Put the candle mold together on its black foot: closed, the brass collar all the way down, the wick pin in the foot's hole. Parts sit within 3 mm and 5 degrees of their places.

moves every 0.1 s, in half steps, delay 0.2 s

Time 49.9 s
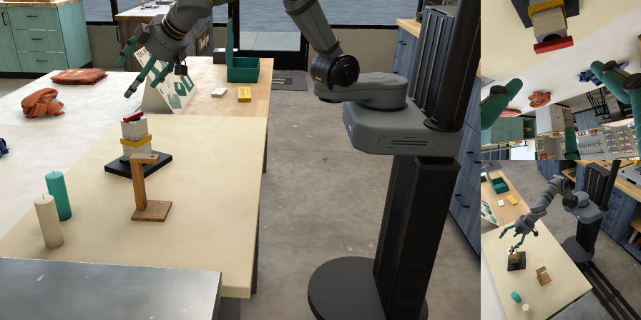C527 R428576517438571533490535407103e527514517

hold
hold
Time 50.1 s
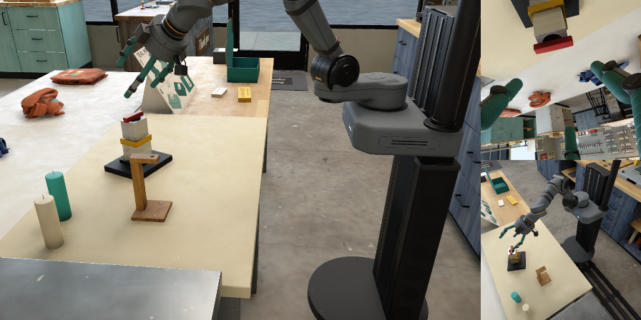C527 R428576517438571533490535407103e527514517

done
